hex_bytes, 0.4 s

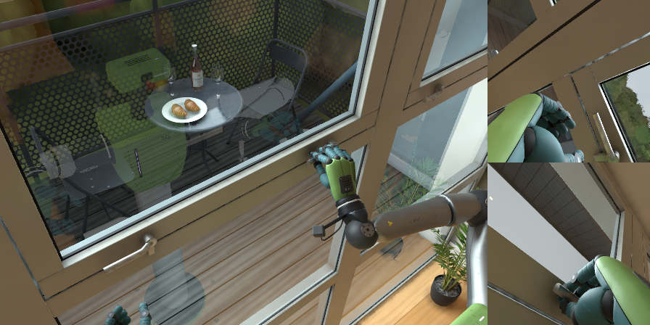R 182 700 825, -39 18 90, 0 -98 19, 0, tips 15 44 122, 23 53 126, 4 50 125, -13 61 123, -28 61 110. L -200 709 404, 0 2 100, 95 -33 0, 31, tips 15 -24 124, 21 -70 126, 4 -70 125, -12 -70 122, -28 -72 109. Camera 2180, 0 66 75, 100 0 0

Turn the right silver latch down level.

7FB7F37FD7D77E77A7FEF7D87C582180481D8137F98138127F782E8117ED82F808804800805800800800ABA800800800800800800800800800800800800800800800
